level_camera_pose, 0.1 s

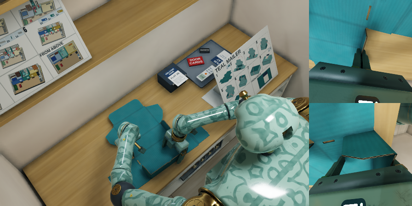R 18 1347 629, -24 95 -20, 62 -1 -79, 100. L -191 1310 658, -16 96 21, -81 0 -59, 2. Base. Camera 1365, -4 83 56, 100 5 0
R505837407476595480562499421100 L452827415484596521419500441002 B500500500

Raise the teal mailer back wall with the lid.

R505841407480595475562492422100 L455824411473589536419499441004
